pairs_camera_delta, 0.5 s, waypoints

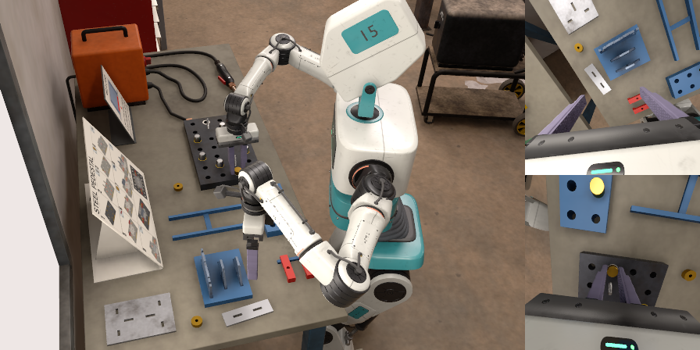R -82 -19 1929, -2 75 67, -97 15 -20, 25. L -19 198 1479, -1 75 66, 8 -66 75, 128. Base. Camera 1308, 2 -75 -66

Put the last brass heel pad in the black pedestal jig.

R: position x=+4 y=-4 z=-13 rotation rx=-0.1 ry=+0.0 rz=-0.1 grip=+15 | L: position x=+0 y=+0 z=+0 | base forward=+0 left=+0 turn_left=+0.0
